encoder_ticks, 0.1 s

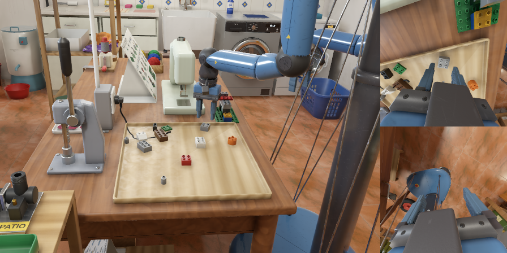R joints 2 -29 121 0 -91 -2, 253 -222 881, 0 0 -100, 0 -100 0, 94. L joints 4 -10 97 0 -87 -66, 369 235 828, 0 -1 -100, -88 -47 0, 44. Torso joints 805. Base. Camera -458 1115 1353, 65 -63 -43, -68 -73 4
2073,1714,3420,2048,1010,2023,94,2096,1934,3150,2053,1061,1296,44,805,0,0,2048

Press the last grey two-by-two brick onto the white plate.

2072,1714,3420,2048,1010,2024,94,2095,1935,3144,2053,1066,1297,44,805,0,0,2048
